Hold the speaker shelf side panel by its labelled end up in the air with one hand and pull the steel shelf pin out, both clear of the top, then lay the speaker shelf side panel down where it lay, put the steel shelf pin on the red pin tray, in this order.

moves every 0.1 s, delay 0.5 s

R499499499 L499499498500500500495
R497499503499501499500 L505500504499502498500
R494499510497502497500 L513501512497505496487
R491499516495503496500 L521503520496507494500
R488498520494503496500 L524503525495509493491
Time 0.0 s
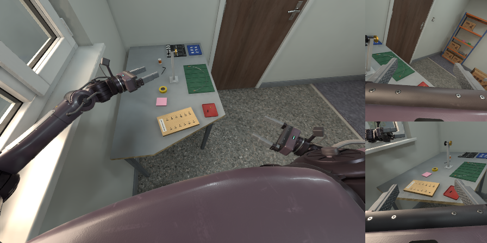C557 R578619321425513565566508574110e624536264 L465593375577507563562469428110e387581257

R487498523493503495500 L528505527494510492500
R486498525492504493500 L530503528493509491500
R484497526491504493500 L530503526493507490492
R484497526491504493500 L527503522493503490500
R484497527491505493500 L524503516492499491493
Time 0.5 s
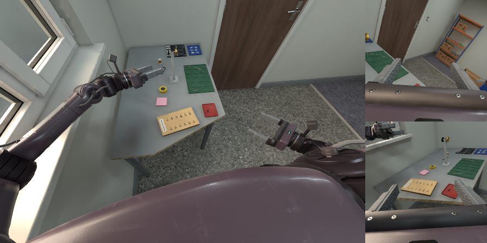C557 R574619328429521567570510571110e624531262 L473595383584504554551460424088e397581269

R483497528490505493500 L520502510492495491500
R483497528490505493500 L516502504492491491495
R483497528491505492500 L513503500492487491500
R483497528491505492500 L511502497492485491494
R484497528491505493500 L511501496492485492500
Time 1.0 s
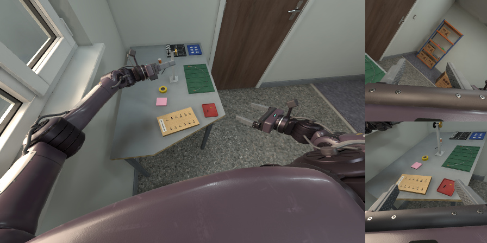C558 R566619343438540567576512563110e622525260 L489597397589494545534442426073e423577286

R485497527491505493500 L512501496492485492495
R485498527490505493500 L512502496492485492500
R486497526491504493500 L510502496492486492496
R487497522492504493500 L508501496493488493500
R489498518493504494500 L506501496494489494497
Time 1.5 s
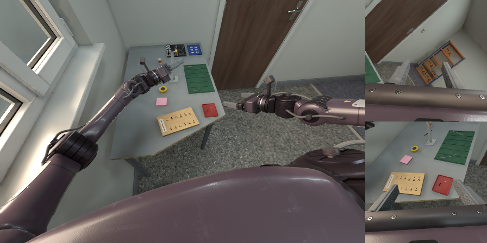C558 R558618358449557564583512555110e623527262 L497598398577489563537427443062e424588280

R490498515494503496500 L506501496495491495500
R493498510496502497500 L504500497497494496500
L502499498499497498500
R499499499500500499500
hold
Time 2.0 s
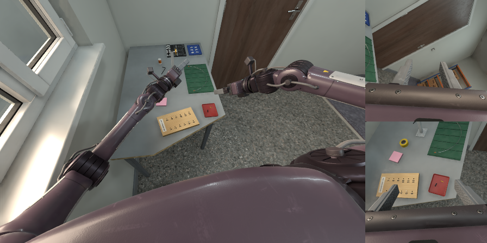C558 R550617373462573558588510546110e623545274 L502600397557491582538415464050e429601271

hold
L499499498
hold
R499499497
hold
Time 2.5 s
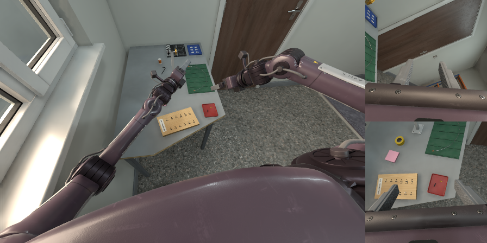C558 R548616377466577555590508543110e620555281 L504600396550492586536412471050e434604268

hold
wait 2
R499501499 L499502499
R499506499e499510503 L499507498e500505503
R499513498e499516502 L499512498e500512503
R500517498e499521502 L499517499e501517503
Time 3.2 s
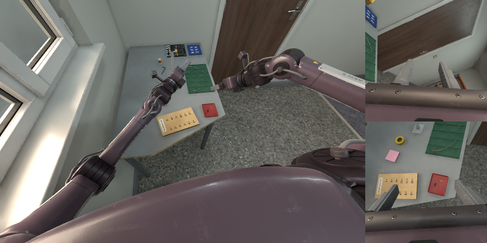C558 R548616376466577555590508544110e620555281 L504600396550492586536412471050e434604268

R500521499e499523502 L499520499e503519502
R499525499e499524502 L499525498e503520501
R499523498e499523502 L499523498e503519502
R499519498e499523502 L499519498e502518502
R499517498e499522502 L499516498e502518502
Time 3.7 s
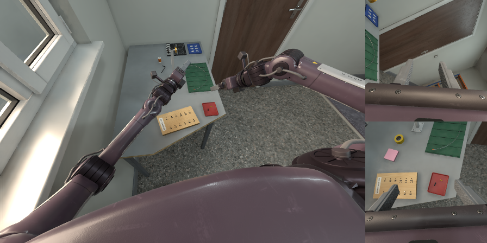C558 R547617376466577555590508544110e620555281 L504601396550492586537412471050e433604269

R499517499e499522502 L499518499e502518502
R500519499e499523502 L499520499e502519503
R500521499e499524502 L500520499e502519502
R500519498e499523502 L499518498e502519502
R499518498e499522502 L499518498e502518502
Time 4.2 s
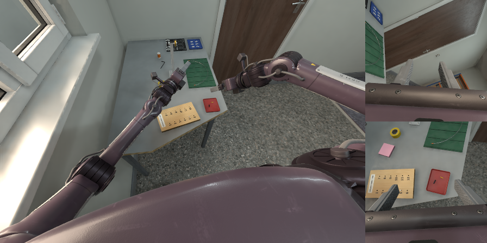C558 R547618376466577555590508544110e620555282 L504602396550492586536412471050e434604268

R499517498e499521502 L499518498e501518502
R499518499e499522502 L499518499e502519502
R500518499e499523502 L499518499e502519502
R500520499e499523502 L500520498e502519502
R499520499e499523502 L500520498e501519502
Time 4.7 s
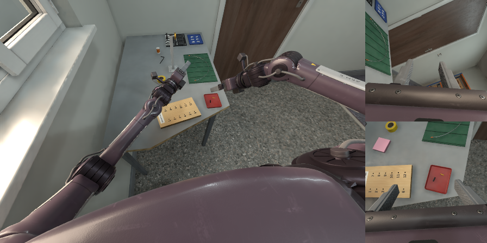C558 R548618376466577555590508544110e620555282 L504602396550492586536412471050e434604268

R499519499e499524502 L499520499e501520502
R499520498e499524502 L498520499e502520502
R500519498e499523502 L499518499e502519502
R500515499e499522502 L500514498e501519502
R500509499e499518502 L500509498e500515502
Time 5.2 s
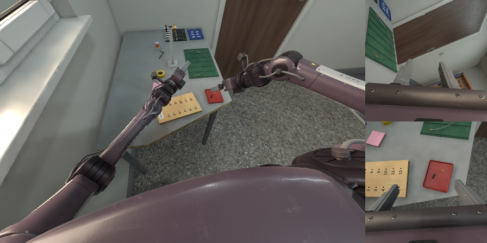C558 R548618376466577555590508544110e620554282 L504602396550492586536412471050e434603269

R499503498
hold
hold
hold
hold
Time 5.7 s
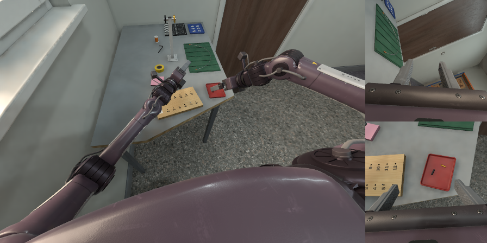C558 R548617376466577555590508544110e620554282 L504601396550492586537412471050e434603269

R493501499499500499500 L496502487500498499500
R486501498498501499500 L493504474499495497500
R481501498498501498500 L491506463498493495500
R479502498498501498500 L490505457499492494500
R476503498498502498500 L489507453499492494500
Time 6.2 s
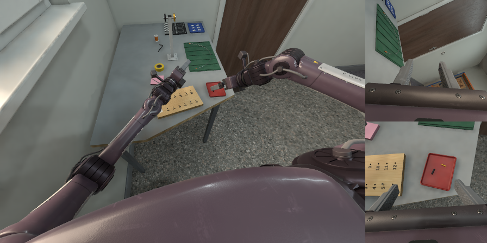C558 R547616376466577555590508544110e620555282 L504600396550492586537412471050e433604269

R474503498498502498500 L488508451498492494500
R472503498497502497500 L488508450498491494500
R470503497496502497500 L488508450498490494500
R469504497496502497500 L488508449499491494500
R470504498497502497500 L487508449499491494500
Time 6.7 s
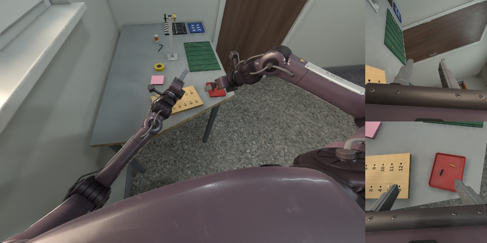C558 R537618376470580552591508541110e614563290 L499604377538491592532408478050e429615251

R470503498497502497500 L488508449498491493500
R470504497497502497500e470504523 L488508450498490493500
R469504497497502498500e471495523 L488509450499490494500
R470503497497502498500e471488523 L488511451499491494500
R470503497497502497500e470487522 L486516454499491494500
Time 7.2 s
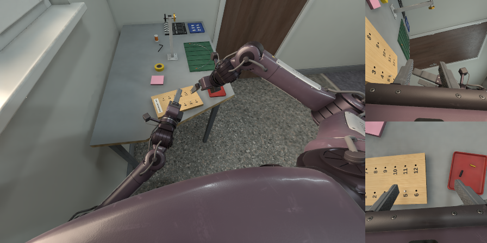C558 R523620376475584548592506538110e604571301 L494608352523492597525404486050e428621231

R470503497497502497500e468484521 L485522457498490494500
R471503498497502497500e469483519 L484529462498490494500
R473503498497502498500e470482516 L483534466499491494500
R476503497497501498500e473485512 L483536469499491494500
R479502498497501498500e475485510 L483535472498492494500
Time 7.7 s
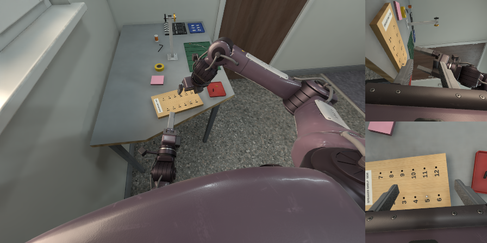C557 R505623375482588543594503534110e585570316 L486615324504494600514401494050e429621203

R481501498498501499500e477486508 L486530476498493495500
R484501498499501499500e481488506 L489524481499494497500
R491500498 L494513490
hold
L500500500
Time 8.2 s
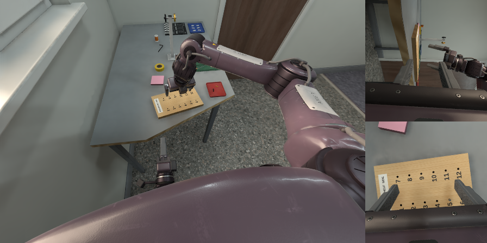C557 R491625374487591539595501531110e570561324 L477633306487499599503400499050e432616189

hold
hold
L500499499
hold
L500499498
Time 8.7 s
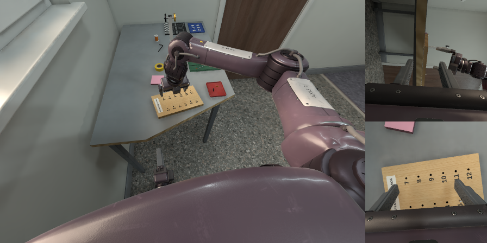C557 R487625374488592538595500530110e565557325 L474639301481500598501400500050e434615186

hold
L500499499
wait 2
R500510499499500500500e499501500
R500521499e497501500
R499523499e497503500
R500520499e498507499
R500517499e499508499
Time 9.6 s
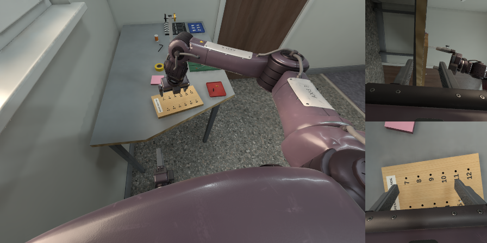C557 R487625374488592538595500530110e565557325 L474639301481500598501400500050e434615186

R500513498e498504500
R499507493500497500500e500502500
R498507485499494500500e506505498
R497507478499491500500e508506497
R496507472499488500500e509504497
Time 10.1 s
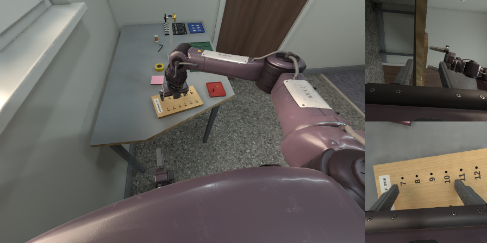C557 R487636374488592537595500530110e564560325 L474639301481500598501400500050e434615186

R495507468498486499500
R495507465498484499500
R495507464499484499500
R495507464499484499500
R496507467498485499500
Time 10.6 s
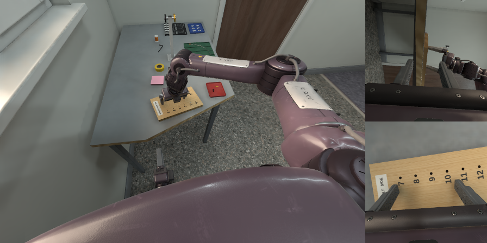C557 R486636369484592537592500539110e568560325 L474639301481500598501400500050e434615186

R497507470498486499500
R498507474499489499500
R499507480499492499500
R500507487499495499500
hold
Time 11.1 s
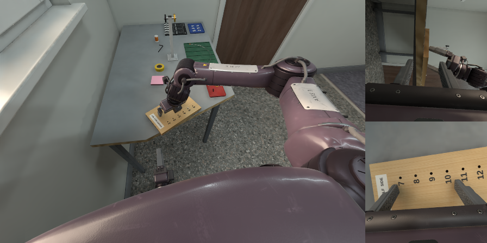C557 R482636352475592531578500562110e573561323 L474639301481500598501400500050e434615186

hold
R501497497498499498500 L504499509500498499497
R503487499498500498487 L508499520500497499495
R507473509498503500500 L509500529500497500500
R514466516496506501466 L507500532500497500500
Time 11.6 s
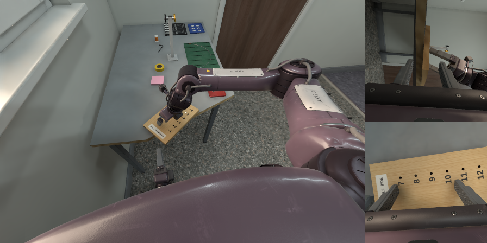C557 R481636344470591528569500573110e575561323 L474639301481500598501400500050e434615186

R520463523495509502500e514479497 L503499531500498499494
R524464528494510502460e514472496 L499499527499499499487e506505512
R525465530493511501472e512473496 L496500520e504505513
R523467528494511501500e508474496 L496500512500500500500
R514479516496507501500e505481497 L498499505
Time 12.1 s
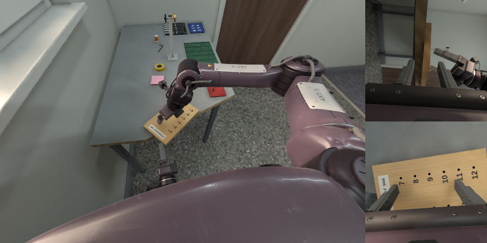C557 R484629346472593525571502571106e577557322 L478639311477500597500400500045e443619194

Re501493499 L499499501
R499499499
L499500499500500500468
hold
hold
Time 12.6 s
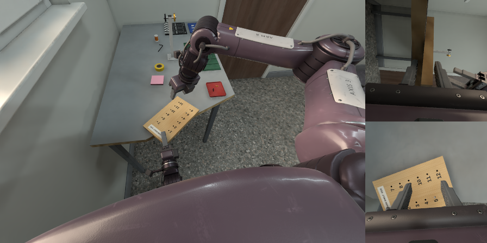C558 R496610361473594520583512555057e583543320 L477639322476500597499400500032e446621200

hold
hold
hold
hold
hold
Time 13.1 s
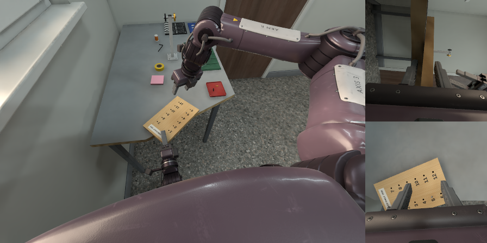C557 R496609361473594520583512555057e583542320 L477639322476501597499400500032e446621200

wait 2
R502497501500501500496 L500494499
R504495504499502500492e499494500 L499486499
R504493505499502500500e501491499 L499477502501501500500
R504493505499502501487e500492499 L498472505503502501500
R506493505499503500500e500493499 L496470513504504503500
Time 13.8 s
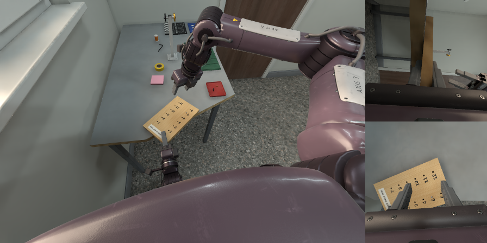C557 R496609361473594520583512555057e582543320 L477638322476500597500400500016e445621200

R506492507499503500494e500492499 L495469521505505505500
R506492508498503501500e500488498 L493471527506507506500
R507491508498503501494e499487498 L493471531506509507500
R507490508499503500500 L491471532505509508500
R507491507499503500496 L491471532506508508500
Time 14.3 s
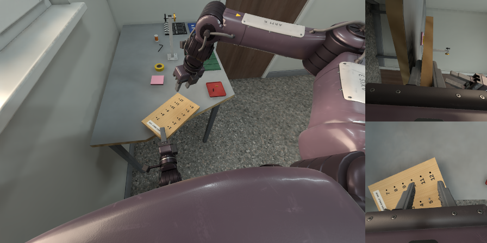C557 R499607364473594519585514552044e583540319 L476630324478502598502400502016e443621200

R506493505498503500500 L492472532506508507500
R505493505499503500497e498495500 L493473530505508507500
R504493505499502500500e499493499 L493477525504507506500
R504494504499502501500 L494482519504505504500
R502496502 L496489510503503502500
